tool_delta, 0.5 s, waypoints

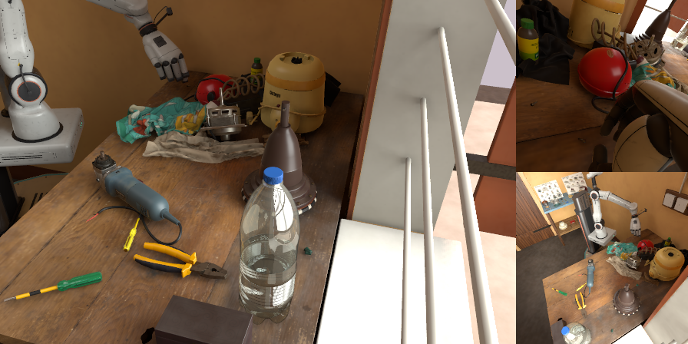R -265 723 1642, 21 97 14, 58 -1 -81, 5, tips 24 47 155, 25 86 157, 9 62 105, -14 57 94, -30 55 84. Base. Camera 1511, 2 56 83, 100 -3 0

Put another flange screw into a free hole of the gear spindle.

R514504530500499500501t500500500i500500500m500500500r500500500l500500500 B500500500
